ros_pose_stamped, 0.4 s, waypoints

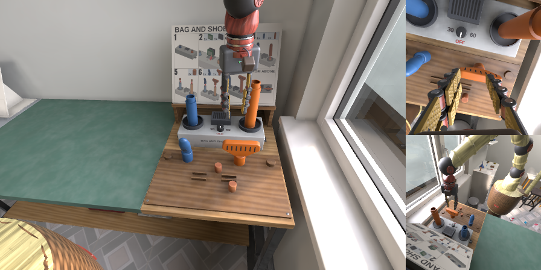R 666 -227 190, 0 0 -100, 54 -84 0, 43. Base. Camera 182 -359 517, 67 34 -66, 42 -91 -5
pose: {position: {x: 0.6658, y: -0.2275, z: 0.1902}, orientation: {x: 0.959, y: 0.283, z: 0.002, w: 0.001}}
gripper: {position: 0.0428}
base: {forward: 0.0000, left: 0.0000, turn_left: 0.000}

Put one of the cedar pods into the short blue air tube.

pose: {position: {x: 0.5785, y: -0.2059, z: 0.0558}, orientation: {x: 0.959, y: 0.283, z: -0.002, w: 0.003}}
base: {forward: 0.0001, left: 0.0000, turn_left: 0.000}
